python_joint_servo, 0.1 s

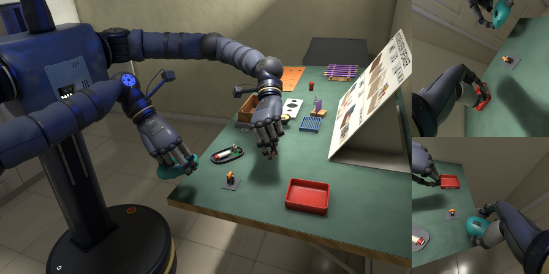R joints 82 24 -85 113 44 -94 116, 532 -8 90, 13 28 -95, 91 -41 0, 49, tips 16 15 124, 25 77 125, 7 79 125, -10 43 56, -22 42 51. L joints 82 39 -85 70 -58 45 101, 687 144 79, 42 -16 -89, -6 98 -20, 8, tips 15 -30 124, 15 -62 125, 7 -45 63, -10 -42 57, -22 -42 51. Torso joints 567. Camera 965 -441 491, -56 68 -49, 80 59 -9
right.servo_j([1.437, 0.421, -1.480, 1.973, 0.760, -1.633, 2.019])
right.gripper.move(0.049)
right.move_thumb(0.016, 0.015, 0.124)
right.move_index(0.025, 0.077, 0.125)
right.move_middle(0.007, 0.079, 0.125)
right.move_ring(-0.010, 0.043, 0.056)
right.move_little(-0.022, 0.042, 0.051)
left.servo_j([1.433, 0.686, -1.484, 1.216, -1.014, 0.794, 1.765])
left.gripper.move(0.008)
left.move_thumb(0.015, -0.030, 0.124)
left.move_index(0.015, -0.062, 0.125)
left.move_middle(0.007, -0.045, 0.063)
left.move_ring(-0.010, -0.042, 0.057)
left.move_little(-0.022, -0.042, 0.051)
torso.move(0.567)

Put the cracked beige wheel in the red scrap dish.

right.servo_j([1.437, 0.422, -1.479, 1.973, 0.760, -1.632, 2.019])
right.gripper.move(0.034)
right.move_thumb(0.020, 0.065, 0.104)
right.move_index(0.022, 0.051, 0.118)
right.move_middle(0.005, 0.053, 0.116)
right.move_ring(-0.011, 0.042, 0.056)
left.servo_j([1.448, 0.537, -1.505, 1.020, -1.051, 0.712, 1.845])
left.gripper.move(0.000)
left.move_thumb(0.016, -0.043, 0.121)
left.move_index(0.017, -0.050, 0.121)
left.move_little(-0.021, -0.041, 0.052)
